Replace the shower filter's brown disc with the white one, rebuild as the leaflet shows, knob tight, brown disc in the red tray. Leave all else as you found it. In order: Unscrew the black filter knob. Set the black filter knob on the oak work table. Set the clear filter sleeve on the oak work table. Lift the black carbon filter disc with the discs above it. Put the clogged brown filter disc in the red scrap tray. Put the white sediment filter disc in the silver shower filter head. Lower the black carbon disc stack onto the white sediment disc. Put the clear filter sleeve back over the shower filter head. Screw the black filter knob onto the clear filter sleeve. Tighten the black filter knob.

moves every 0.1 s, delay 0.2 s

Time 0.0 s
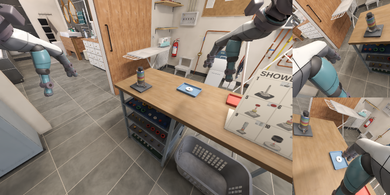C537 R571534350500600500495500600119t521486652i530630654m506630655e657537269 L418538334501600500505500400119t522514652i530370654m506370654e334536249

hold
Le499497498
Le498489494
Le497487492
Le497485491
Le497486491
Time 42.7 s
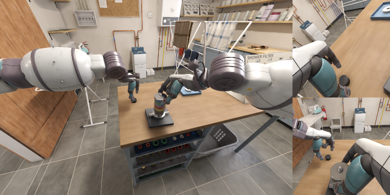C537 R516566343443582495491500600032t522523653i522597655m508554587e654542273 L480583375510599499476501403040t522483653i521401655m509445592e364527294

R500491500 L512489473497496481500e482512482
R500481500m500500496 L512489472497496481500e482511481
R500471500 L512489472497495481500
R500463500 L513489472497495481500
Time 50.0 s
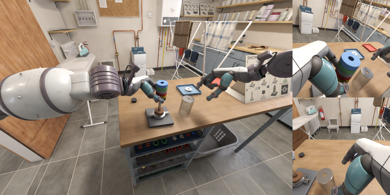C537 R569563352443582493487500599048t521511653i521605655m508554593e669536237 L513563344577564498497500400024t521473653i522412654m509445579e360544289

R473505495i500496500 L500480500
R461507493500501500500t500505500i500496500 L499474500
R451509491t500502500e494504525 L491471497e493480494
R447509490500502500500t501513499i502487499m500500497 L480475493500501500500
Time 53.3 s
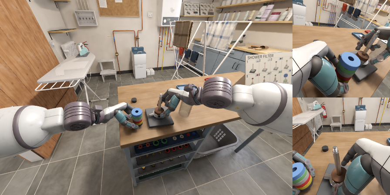C537 R517585343443582494490500600039t521517653i521599655m508554593e655550270 L485594333575564487484499401024t521473653i522412654m509445579e339552257

hold
R499501500t500504500i500496500
Rt500505500i500495500
Rt500505500i500495500
R499500500t500504500i500494500
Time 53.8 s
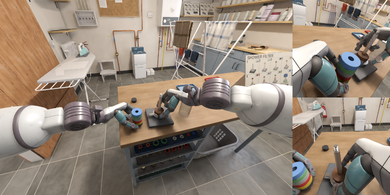C537 R516585343443582494490500600036t521519653i521597655m508554593e655551271 L485594333575564487484499401024t521473653i522412654m509445579e339552257

Rt500504500i501494500e500496501
Rt500504500i501494500
Rt500504500i500499500
Rt500502499i500496499
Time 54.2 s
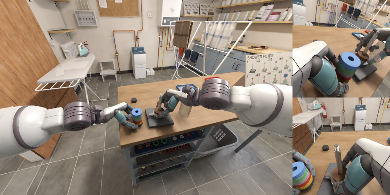C537 R516586343443582494490500600028t521524653i522591655m508554593e654550271 L485594333575564487484499401024t521473653i522412654m509445579e339553257

Rt501506499i501491498m500500497
Rt501511498i502485497m500499496
Rt501513498i502484497
Rm500500496
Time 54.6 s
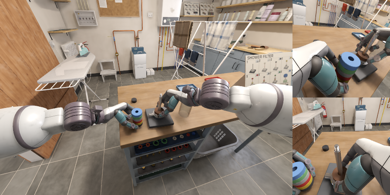C537 R516586343443582494490500600026t521525653i522590655m508554592e654550271 L485594333575564487484499401024t521473653i522412654m509445579e339553257

Rm500500496
R501498499m500500496
R501493499m500500496
R500485499
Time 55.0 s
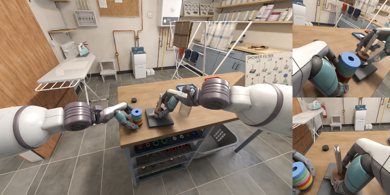C537 R516586343443582494490500600025t521526653i522590654m509554586e654550271 L485594333575564487484499401024t521473653i522412654m509445579e339553257

R500474499m500500496
R500464499
R500460499t502512498m500501497
R500459499
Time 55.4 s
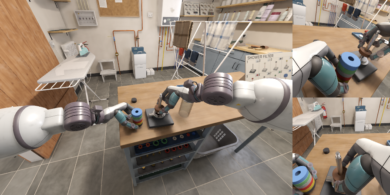C537 R516579343443582494490500600025t521526653i522590655m509554582e654548271 L485594333575564487484499401024t521473653i522412654m509445579e339553257

R501459499e497484506
R501459499m500501499e497483506
R502459499e498483505
R505461502500502500500e498484504
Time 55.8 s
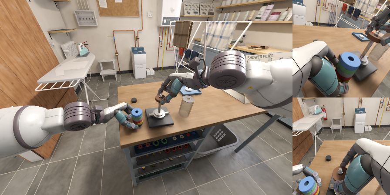C537 R516563343443582494490500600025t521527653i522590655m509555580e654543273 L485594333575564487484499401024t521473653i522412654m509445579e339552257

R518472512500508500500
R531485522500515500500
R542498529500518500500
R545502531500517500500
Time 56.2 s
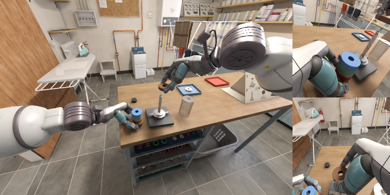C537 R520550346442582498497500600026t521526653i522589655m509556579e654537275 L485594333575564487484500401024t521473653i522412654m509445579e339552257

R540506527500518499500
R532507523500520499500
R531509522501521499500e502500496
R536511526501521499500e503500495
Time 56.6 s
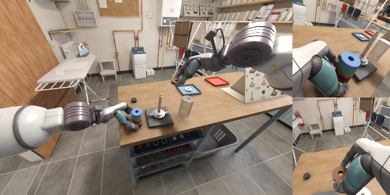C537 R537551358444582512522501598026t521526653i522589655m509556579e657537268 L485594333575564487484499401024t521473653i522412654m509445579e338552257

R541512529501521500500e502500495
R542513530500521500500
R541513530500521499500
R540514529500522499500
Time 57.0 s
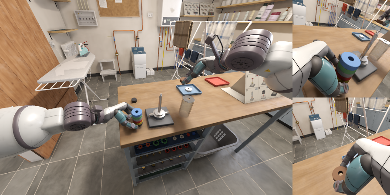C537 R552555369449581528549500587026t521526653i522589655m509556579e658537266 L485594333575564487484500401024t521473653i522412654m509445579e339553257

R539513529500522499500
R540513530500522499500
R540513531500521499500
R540513531501521499500e493503513
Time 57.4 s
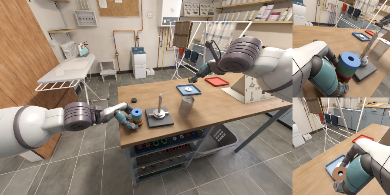C537 R569560381459582541572501570026t521526653i522589655m509556579e658539267 L485595333575564487484499401024t521473653i522412654m509445579e339553257

R540513531501521499500
R540512530500522499500
R539512530500522499500
R539513531500522499500
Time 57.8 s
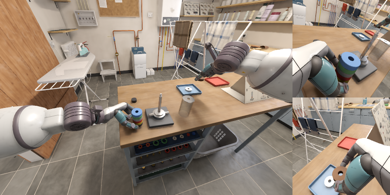C537 R586564394473582551588501547026t521526653i522589655m509556579e655540272 L485594333575564487484499401024t521473653i522412654m509445579e339552257

R539513532500522499500
R539513532500521499500
R539513531500521499500
R540514531501522499500
